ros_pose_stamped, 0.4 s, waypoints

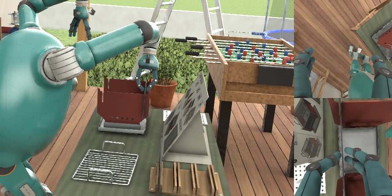R 507 -28 172, -21 -28 -94, -87 49 5, 6, tips 0 -12 146, 12 11 146, -12 10 146. L 348 390 335, 0 0 -100, 26 -97 0, 126, tips 0 75 145, 12 -74 147, -12 -74 147. Base. Camera -411 -1728 708, 46 84 -29, 88 -46 7
right_pose: {position: {x: 0.5065, y: -0.0276, z: 0.1722}, orientation: {x: 0.502, y: -0.847, z: 0.066, w: 0.163}}
right_gripper: {position: 0.0058}
right_thumb: {thumb_x: 0.0000, thumb_y: -0.0122, thumb_z: 0.1456}
right_index: {index_x: 0.0115, index_y: 0.0111, index_z: 0.1462}
right_middle: {middle_x: -0.0115, middle_y: 0.0103, middle_z: 0.1463}
left_pose: {position: {x: 0.3481, y: 0.3899, z: 0.3351}, orientation: {x: -0.992, y: -0.130, z: 0.001, w: 0.002}}
left_gripper: {position: 0.1261}
left_thumb: {thumb_x: 0.0000, thumb_y: 0.0751, thumb_z: 0.1454}
left_index: {index_x: 0.0115, index_y: -0.0740, index_z: 0.1466}
left_middle: {middle_x: -0.0115, middle_y: -0.0740, middle_z: 0.1466}
base: {forward: 0.0000, left: 0.0000, turn_left: 0.000}

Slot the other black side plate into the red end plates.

right_pose: {position: {x: 0.4892, y: -0.0698, z: 0.2269}, orientation: {x: 0.501, y: -0.848, z: 0.070, w: 0.159}}
right_gripper: {position: 0.0248}
right_thumb: {thumb_x: 0.0000, thumb_y: -0.0219, thumb_z: 0.1447}
right_index: {index_x: 0.0115, index_y: 0.0200, index_z: 0.1461}
right_middle: {middle_x: -0.0115, middle_y: 0.0204, middle_z: 0.1462}
left_pose: {position: {x: 0.3480, y: 0.3898, z: 0.3353}, orientation: {x: -0.992, y: -0.130, z: 0.001, w: 0.002}}
base: {forward: -0.0002, left: -0.0001, turn_left: 0.000}
